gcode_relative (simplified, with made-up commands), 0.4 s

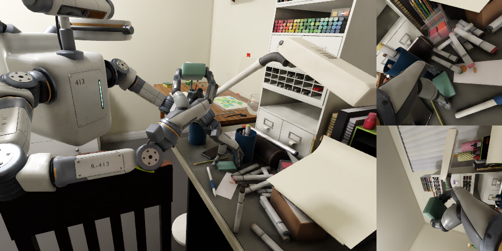R 489 -31 1157, -32 56 76, 86 50 0, 46, tips 15 15 124, 24 76 125, 6 77 126, -10 42 56, -22 42 51. L 542 229 769, -2 -2 -100, -86 -51 3, 86, tips 15 5 125, 23 -95 127, 6 -97 125, -10 -40 66, -22 -39 59. Camera 692 -516 1247, -37 84 -39, 91 41 3

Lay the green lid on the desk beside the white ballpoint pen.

T1 G91 G1 X0.0 Y0.0 Z0.0 A0.0 B0.0 C0.0 S31.4
T2 G91 G1 X0.1 Y-0.3 Z-4.6 A0.0 B0.0 C0.0 S83.8
T2 M100 (thumb) 0.2 -1.8 -0.5
T2 M100 (index) 0.0 -2.4 0.0
T2 M100 (middle) -0.1 4.5 -0.1
